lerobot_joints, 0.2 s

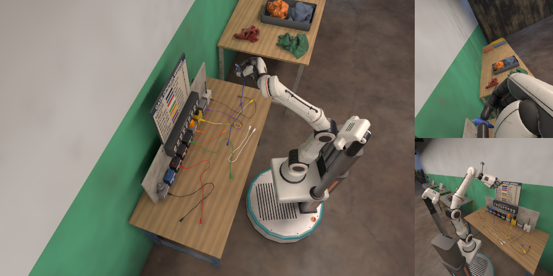R joints 13 -14 67 -87 108 87, 413 -296 739, 71 -49 -51, -62 -78 -10, 0, tips 24 51 155, 27 78 157, 9 64 89, -14 61 79, -31 59 72. Torso joints 466. Base. Camera 560 721 1819, 2 -50 -87, -100 5 -5
{"j1.pos": 13.0, "j2.pos": -14.3, "j3.pos": 67.0, "j4.pos": -87.4, "j5.pos": 107.6, "j6.pos": 86.5, "grip.pos": 0, "thumb_x.pos": 24.1, "thumb_y.pos": 50.6, "thumb_z.pos": 154.9, "index_x.pos": 27.0, "index_y.pos": 78.3, "index_z.pos": 157.4, "middle_x.pos": 9.4, "middle_y.pos": 64.0, "middle_z.pos": 88.6, "ring_x.pos": -14.1, "ring_y.pos": 60.6, "ring_z.pos": 79.4, "little_x.pos": -31.2, "little_y.pos": 59.1, "little_z.pos": 72.1, "t1.pos": 466.4, "forward.pos": 0.0, "left.pos": 0.0, "turn_left.pos": 0.0}

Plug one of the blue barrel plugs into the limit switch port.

{"j1.pos": 3.3, "j2.pos": -16.1, "j3.pos": 68.8, "j4.pos": -84.8, "j5.pos": 106.0, "j6.pos": 86.4, "grip.pos": 0, "thumb_x.pos": 26.0, "thumb_y.pos": 61.7, "thumb_z.pos": 149.8, "index_x.pos": 28.7, "index_y.pos": 66.4, "index_z.pos": 150.4, "middle_x.pos": 9.4, "middle_y.pos": 64.1, "middle_z.pos": 88.6, "ring_x.pos": -14.3, "ring_y.pos": 60.4, "ring_z.pos": 79.5, "little_x.pos": -30.6, "little_y.pos": 59.1, "little_z.pos": 72.0, "t1.pos": 466.4, "forward.pos": 0.0, "left.pos": 0.0, "turn_left.pos": 0.0}
